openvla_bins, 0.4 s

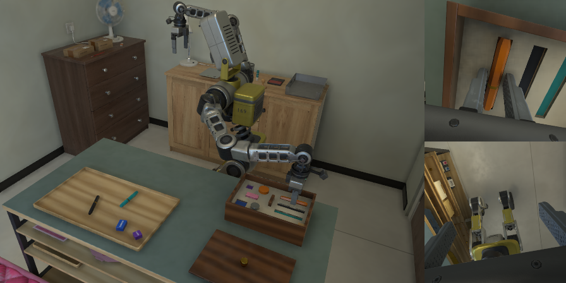R -176 -511 1820, -4 86 51, 44 -45 78, 110. L 319 224 1287, -4 86 51, -42 45 -79, 23. Base. Camera 1747, 4 -86 -51

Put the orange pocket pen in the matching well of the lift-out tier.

128 128 128 128 128 128 255 127 119 122 128 128 128 52 128 128 128
